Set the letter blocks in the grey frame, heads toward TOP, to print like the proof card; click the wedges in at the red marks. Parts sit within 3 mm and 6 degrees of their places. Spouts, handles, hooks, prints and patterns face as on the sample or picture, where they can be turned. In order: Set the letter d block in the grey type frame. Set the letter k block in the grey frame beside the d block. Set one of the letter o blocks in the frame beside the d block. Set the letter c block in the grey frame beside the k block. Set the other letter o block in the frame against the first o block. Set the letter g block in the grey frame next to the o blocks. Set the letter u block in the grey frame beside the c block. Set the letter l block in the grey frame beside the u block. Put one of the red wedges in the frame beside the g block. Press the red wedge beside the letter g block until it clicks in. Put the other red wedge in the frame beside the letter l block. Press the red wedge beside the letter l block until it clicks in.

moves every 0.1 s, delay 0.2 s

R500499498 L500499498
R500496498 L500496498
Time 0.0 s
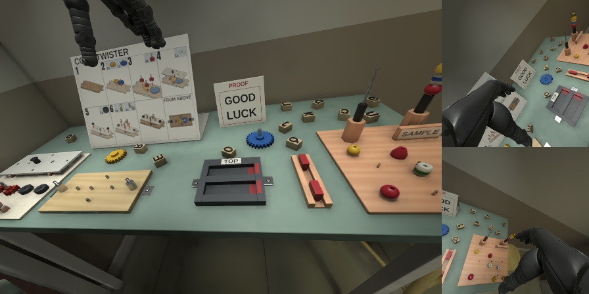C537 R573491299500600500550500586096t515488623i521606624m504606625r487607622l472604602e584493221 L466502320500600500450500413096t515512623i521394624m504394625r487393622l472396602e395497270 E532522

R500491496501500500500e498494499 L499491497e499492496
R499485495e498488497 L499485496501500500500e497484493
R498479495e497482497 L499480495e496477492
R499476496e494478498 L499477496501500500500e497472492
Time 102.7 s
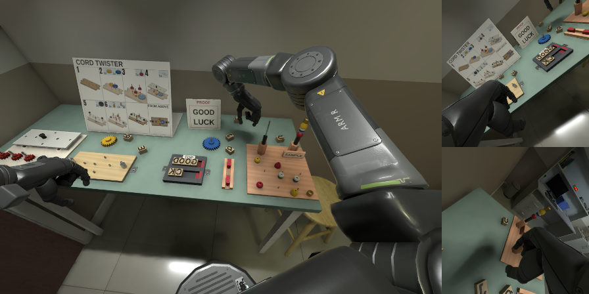C547 R536604384498599486599500487024t515520624i515574625m507544574r490540566l478539559e553534331 L411595300500600500485500401023t516480624i516427625m506457574r490460566l479461559e366551209 E480545

R556507501502482500500e560502490
R554513497501486500500e555508488
R549520494501490500500e550515486
R537524493501494500500e536519490
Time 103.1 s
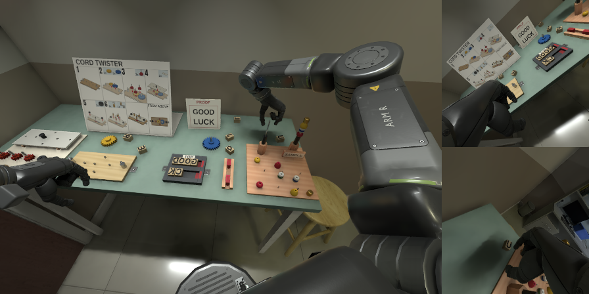C547 R560608385502599488599500514024t515520624i515574625m507544574r490540566l478539559e578534327 L411594300500600500485500401023t516480624i516427625m506457574r490460566l479461559e366551209 E480545

R521523496500497500500e518518496
R507516498e506513500
R502508499e502506500
R501503499e500501500
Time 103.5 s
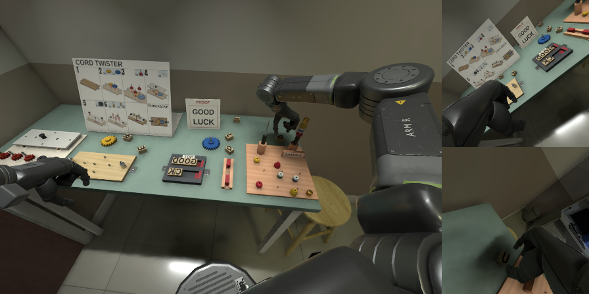C547 R570617384502599488598500521024t515520624i515574625m507544574r490540566l478539559e588542324 L411594300500600500485500401023t516480624i516427625m506457574r490460566l479461559e366551209 E480545

hold
hold
hold
hold
R499498499
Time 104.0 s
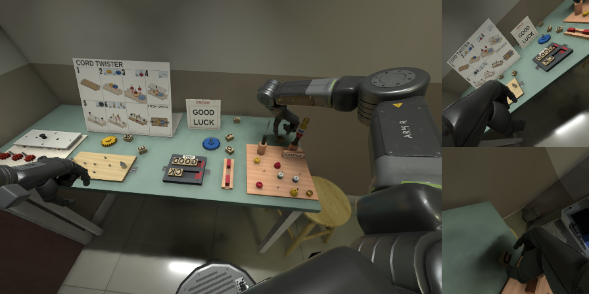C546 R571619384502599488598500520024t515520624i515574625m507544574r490540566l478539559e588542324 L411595300500600500485500401023t516480624i516427625m506457574r490460566l479461559e366551209 E480545

hold
R499499499
hold
R500499499
hold
R500500499t500497500i500502500
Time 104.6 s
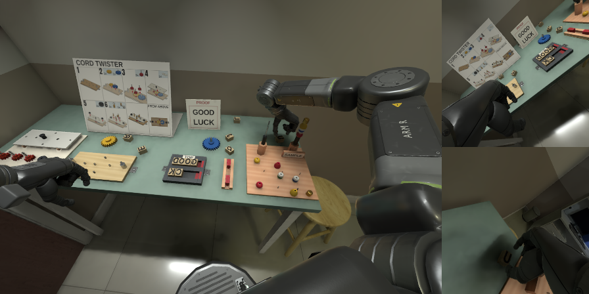C546 R570618384502599488598500520024t515520624i515574625m507544574r490540566l478539559e588542324 L411595300500600500485500401023t516480624i516427625m506457574r490460566l479461559e366551209 E480545

R500503500501499500500
R500507500
R500509500
R500509500
R500507500
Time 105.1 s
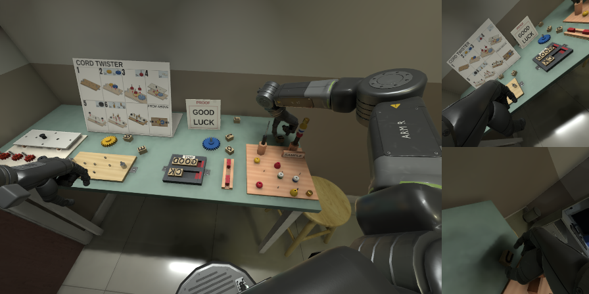C546 R570621384502599489598500521028t515517624i515576625m507544574r490540566l478539559e587543325 L411595300500600500485500401023t516480624i516427625m506457574r490460566l479461559e366551209 E480545

R500505499
R500502499
hold
hold
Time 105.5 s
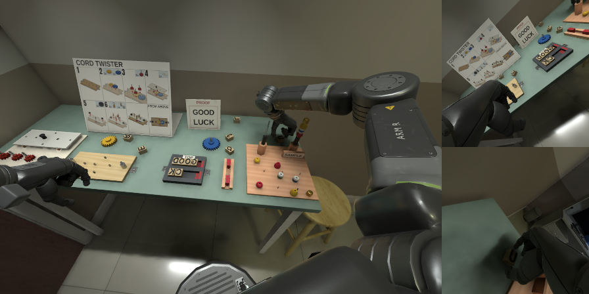C546 R570624384502599489598500521028t515517624i515576625m507544574r490540566l478539559e587545325 L411595300500600500485500401023t516480624i516427625m506457574r490460566l479461559e366551209 E480545

Rt500504500i500497500
R500500499t500510500i500492500
Rt500512500i500489500
Rt500501500i500499500
Rt501507498i501493498m500500499r500500499l501501499
R500497499t502515496i502485496m500500497r500500497l501501497
